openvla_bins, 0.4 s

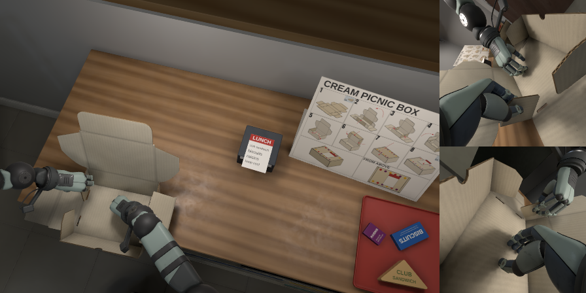R -290 208 1077, -1 37 93, -82 -54 21, 29, tips 13 19 104, 18 59 105, 4 62 105, -10 63 102. L -409 123 1053, 0 19 98, -100 -3 1, 0, tips 12 -32 105, 19 -43 106, 3 -44 104, -11 -45 102. Base. Camera 1952, 0 -37 -93

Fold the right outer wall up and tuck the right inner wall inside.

128 128 128 128 128 128 100 128 128 128 128 128 128 128 128 128 128 128 128 133 145 134 154 112 93 0 129 128 128 128 128 128 128 128 128 128 128 128 128 128 128
